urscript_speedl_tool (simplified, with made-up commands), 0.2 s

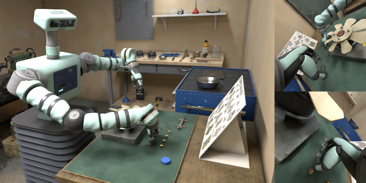R 54 566 943, 0 100 0, 38 0 92, 14, tips 14 21 91, 14 58 92, 5 37 62. L -15 390 1176, 0 100 0, -54 0 84, 14, tips 14 -21 91, 14 -58 91, 5 -37 62. Base. Camera 583, -1 32 95, 100 4 0

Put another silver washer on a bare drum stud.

right: speedl(in_tool([0.000, -0.001, 0.004, 0.00, 0.00, 0.00]), a=5)
right: rq_move(211)
right: set_thumb([0.000, 0.000, 0.000])
right: set_index([0.000, 0.000, 0.000])
right: set_middle([0.000, 0.000, 0.000])
left: speedl(in_tool([0.000, 0.000, 0.000, 0.00, 0.00, 0.00]), a=5)
left: rq_move(209)
left: set_thumb([0.000, 0.000, 0.000])
left: set_index([0.000, 0.000, 0.000])
left: set_middle([0.000, 0.000, 0.000])
set_base([0.000, 0.000, 0.00])
